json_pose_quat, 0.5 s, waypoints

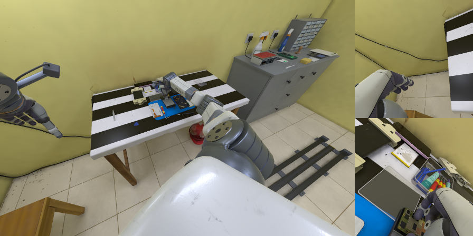R 612 -633 17, -1 1 -100, 86 -51 -2, 14, tips 17 27 107, 17 66 108, 6 45 63, -10 43 56, -22 42 50. L 562 -35 285, 0 0 -100, -100 0 0, 96, tips 15 12 123, 21 -106 124, 4 -106 125, -13 -107 122, -28 -104 102. Base. Camera 96 -66 570, 40 -57 -72, -82 -57 0
{"right": {"position": [0.612, -0.633, 0.017], "rotation": [0.008, -0.870, -0.493, 0.002], "gripper": 0.014, "thumb": [0.017, 0.027, 0.107], "index": [0.017, 0.066, 0.108], "middle": [0.006, 0.045, 0.063], "ring": [-0.010, 0.043, 0.056], "little": [-0.022, 0.042, 0.050]}, "left": {"position": [0.562, -0.035, 0.285], "rotation": [0.000, -0.707, 0.707, 0.000], "gripper": 0.096, "thumb": [0.015, 0.012, 0.123], "index": [0.021, -0.106, 0.124], "middle": [0.004, -0.106, 0.125], "ring": [-0.013, -0.107, 0.122], "little": [-0.028, -0.104, 0.102]}, "base": [0.000, 0.000, 0.000]}

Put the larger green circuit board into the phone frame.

{"right": {"position": [0.612, -0.633, 0.011], "rotation": [0.007, -0.870, -0.494, 0.001], "gripper": 0.000, "thumb": [0.017, 0.033, 0.104], "index": [0.019, 0.059, 0.105], "ring": [-0.010, 0.043, 0.055]}}
